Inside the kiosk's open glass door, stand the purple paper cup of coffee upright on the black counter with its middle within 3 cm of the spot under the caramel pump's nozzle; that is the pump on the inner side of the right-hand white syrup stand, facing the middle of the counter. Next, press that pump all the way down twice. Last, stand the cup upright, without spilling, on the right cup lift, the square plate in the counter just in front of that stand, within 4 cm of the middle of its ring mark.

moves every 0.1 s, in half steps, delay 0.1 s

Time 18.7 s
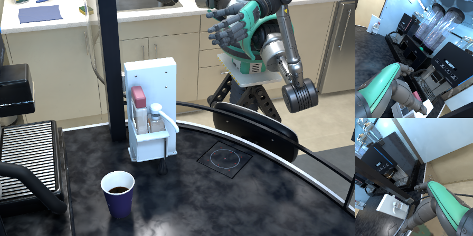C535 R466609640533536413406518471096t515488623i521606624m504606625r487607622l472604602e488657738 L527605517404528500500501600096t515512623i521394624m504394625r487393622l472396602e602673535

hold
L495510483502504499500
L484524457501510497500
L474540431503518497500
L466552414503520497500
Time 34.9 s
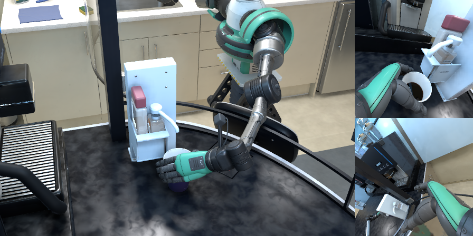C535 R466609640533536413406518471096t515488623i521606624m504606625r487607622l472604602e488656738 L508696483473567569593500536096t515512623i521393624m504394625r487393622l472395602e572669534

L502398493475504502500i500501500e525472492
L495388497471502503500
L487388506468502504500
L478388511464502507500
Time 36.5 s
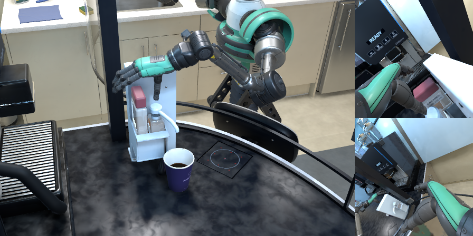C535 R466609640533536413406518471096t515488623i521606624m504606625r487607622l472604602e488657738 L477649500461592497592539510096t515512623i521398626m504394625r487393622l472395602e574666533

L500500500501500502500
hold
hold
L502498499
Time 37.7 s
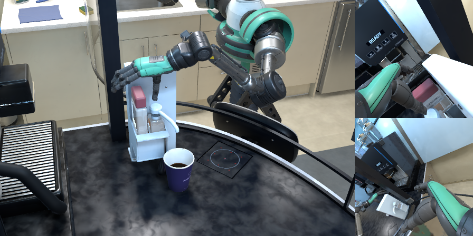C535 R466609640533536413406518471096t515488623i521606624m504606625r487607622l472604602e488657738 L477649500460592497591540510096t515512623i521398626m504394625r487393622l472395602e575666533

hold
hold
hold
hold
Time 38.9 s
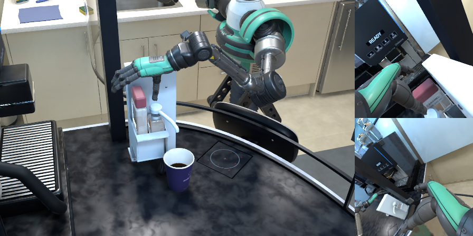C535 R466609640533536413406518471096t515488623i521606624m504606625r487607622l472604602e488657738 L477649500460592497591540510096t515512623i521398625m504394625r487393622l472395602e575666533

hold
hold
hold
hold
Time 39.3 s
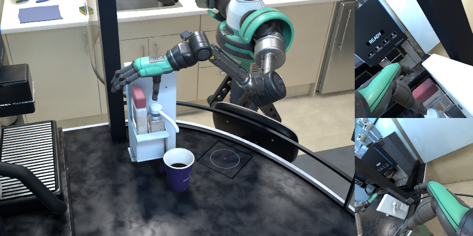C535 R466609640533536413406518471096t515488623i521606624m504606625r487607622l472604602e488657738 L477649500460592497591540510096t515512623i521398625m504394625r487393622l472395602e575666533

hold
hold
hold
hold
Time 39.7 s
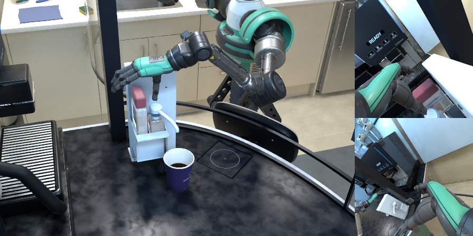C535 R466609640533536413406518471096t515488623i521606624m504606625r487607622l472604602e488657738 L477649500460592497591540510096t515512623i521398625m504394625r487393622l472395602e575666533

hold
hold
hold
hold
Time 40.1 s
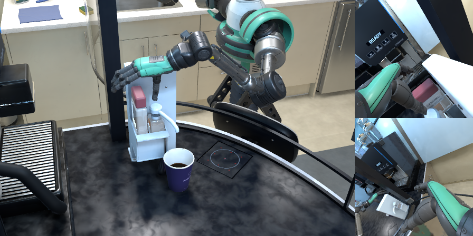C535 R466609640533536413406518471096t515488623i521606624m504606625r487607622l472604602e488657738 L477649500460592497591540510096t515512623i521398625m504394625r487393622l472395602e575666533

hold
hold
hold
hold
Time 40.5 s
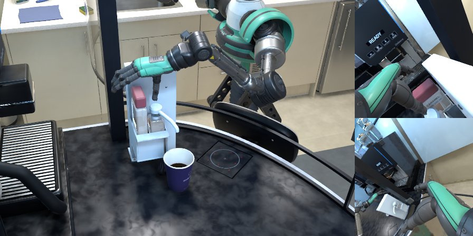C535 R466609640533536413406518471096t515488623i521606624m504606625r487607622l472604602e488657738 L477649500460592497591540510096t515512623i521398625m504394625r487393622l472395602e575666533

hold
hold
L505516503
L509532503
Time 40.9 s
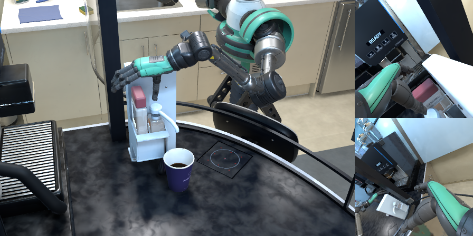C535 R466609640533536413406518471096t515488623i521606624m504606625r487607622l472604602e488657738 L477650500460592497591540510096t515512623i521398625m504394625r487393622l472395602e576667533

L509538501e537508497
L504536501
L502530499
L500530500
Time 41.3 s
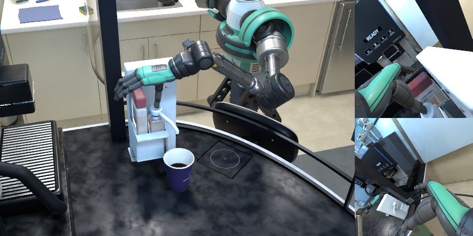C535 R466609640533536413406517471096t515488623i521606624m504606625r487607622l472604602e488656738 L478656501460592497591540510096t515510623i521398625m504394625r487393622l472395602e582668533

L497526499t500503499
L495524497
L494524495t502505499
L494524495t502506498
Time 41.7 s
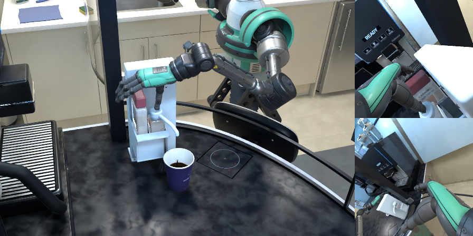C535 R466609641533536413406517471096t515488623i521606624m504606625r487607622l472604602e488657738 L479657501461592497592539510096t514508624i521398625m504394625r487393622l472395602e582669533

Lt502507498
Lt502507497
Lt502506498
Lt502507498
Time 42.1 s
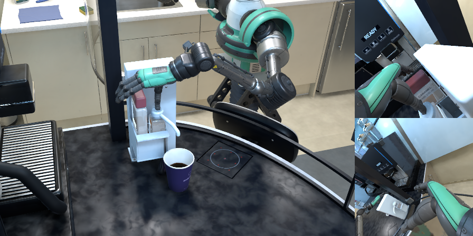C535 R466609641533536413406517471096t515488623i521606624m504606625r487607622l472604602e488657738 L479657501462592497592538510096t514511623i521398625m504394625r487393622l472395602e582669533

Lt503507498
hold
hold
Lt503508497
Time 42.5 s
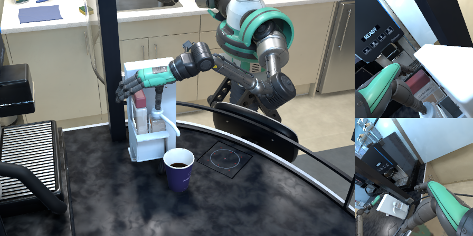C535 R466609641533536413406517471096t515488623i521606624m504606625r487607622l472604602e488657738 L479657501462592497592538510096t514511623i521398625m504394625r487393622l472395602e582668533

hold
hold
Lt503508497
Lt503508497
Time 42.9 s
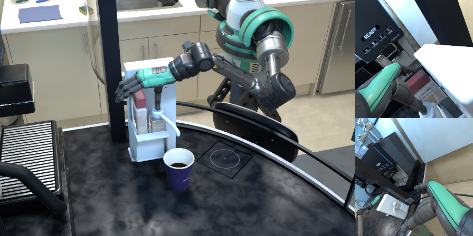C535 R466609641533536413406517471096t515488623i521606624m504606625r487607622l472604602e488657738 L479657501462592497592538510096t515511623i521398625m504394625r487393622l472395602e582668533

hold
Lt503509497
L495512497
L495494497
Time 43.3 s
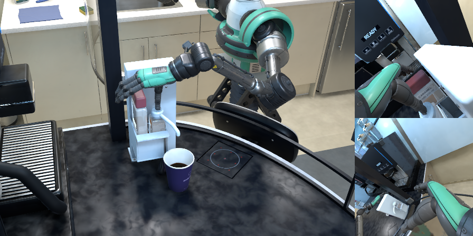C535 R466609641533536413406517471096t515488623i521606624m504606625r487607622l472604602e488657738 L479657501462593497592538510096t515511623i521397625m504394625r487393622l472395602e582668533

L494478495t504509497
L497470497
L497476499t501503499
L499484503t499498501
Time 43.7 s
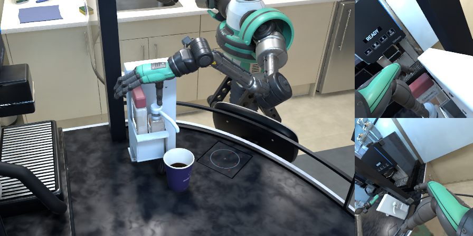C535 R466609640533536413406518471096t515488623i521606624m504606625r487607622l472604602e488657738 L478652500461592497592539510096t518520620i521397625m504394625r487393622l472395602e579667533

Lt497494502
Lt497494502
hold
hold
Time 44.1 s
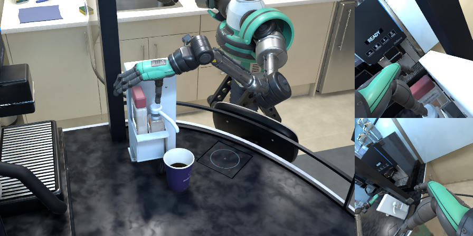C535 R466609640533536413406517471096t515488623i521606624m504606625r487607622l472604602e488656738 L478652501461592497591540510096t515514622i521397625m504394625r487393622l472395602e578667533

hold
L499500498t500499500
hold
hold
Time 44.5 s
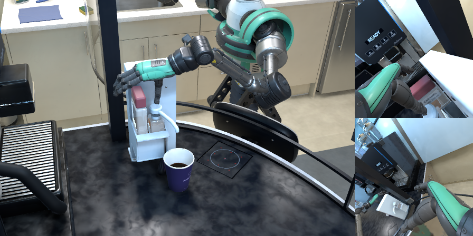C535 R466609640533536413406518471096t515488623i521606624m504606625r487607622l472604602e488656738 L478652500460592497591540510096t515512623i521397625m504394625r487393622l472395602e578667533

hold
hold
hold
hold
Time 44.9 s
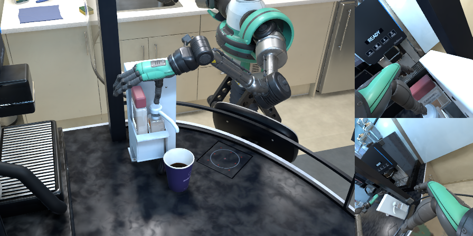C535 R466609640533536413406518471096t515488623i521606624m504606625r487607622l472604602e488656738 L478652500460592497591540510096t515512623i521397625m504394625r487393622l472395602e578667533

hold
hold
hold
hold
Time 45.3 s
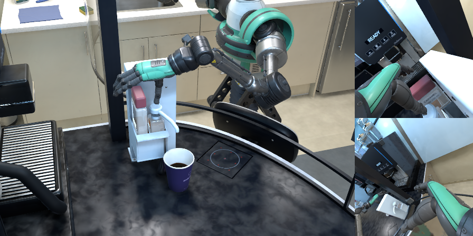C535 R466609640533536413406518471096t515488623i521606624m504606625r487607622l472604602e488656738 L478652500460592497591540510096t515512623i521397625m504394625r487393622l472395602e578667533

hold
hold
hold
hold
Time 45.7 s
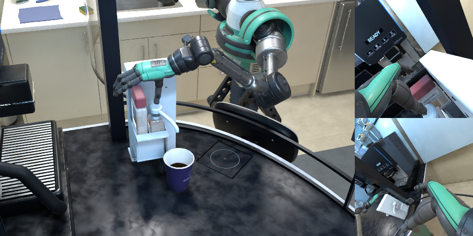C535 R466609640533536413406518471096t515488623i521606624m504606625r487607622l472604602e488656738 L478652500460592497591540510096t515512623i521397625m504394625r487393622l472395602e578667533

hold
L501514502
L501528502
L502534499
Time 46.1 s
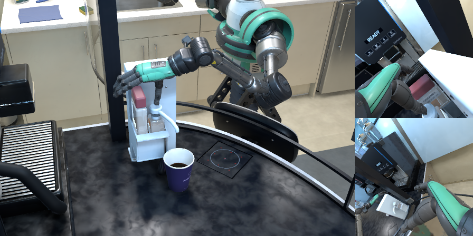C535 R466609640533536413406518471096t515488623i521606624m504606625r487607622l472604602e488657738 L478654501460592497591540510096t515512623i521397625m504394625r487393622l472395602e580668533

L501532497
L499530498
L497528499
L495526497t500503499
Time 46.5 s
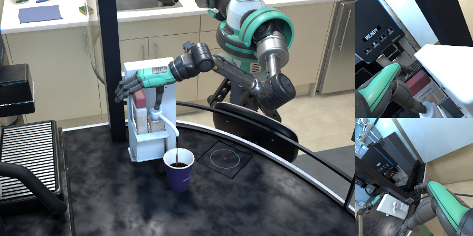C535 R466609641533536413406517471096t515488623i521606624m504606625r487607622l472604602e488656738 L479657501461592497591540510096t514509623i521396625m504394625r487393622l472395602e582669533

Lt501505499
Lt502506498
Lt502507497
Lt503507497
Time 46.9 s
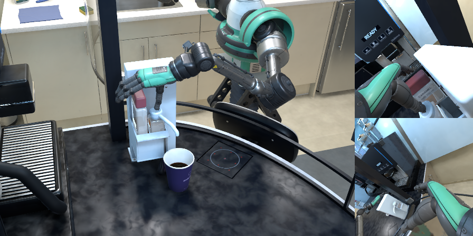C535 R466609641533536413406517471096t515488623i521606624m504606625r487607622l472604602e488657738 L479657501462592497592538510096t514508623i521396625m504394625r487393622l472395602e582669533

Lt504507498
Lt505506499
Lt503504499
L492524496t503503499
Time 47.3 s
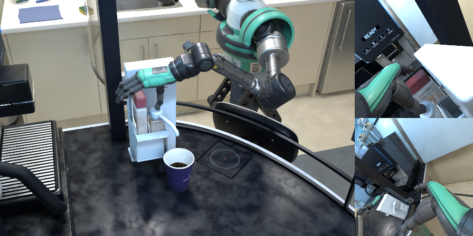C535 R466609641533536413406517471096t515488623i521606624m504606625r487607622l472604602e488657738 L479657501462592497592538510096t515508623i521396625m504394625r487393622l472395602e582669533

hold
Lt504502500
Lt504501500
Lt504501501
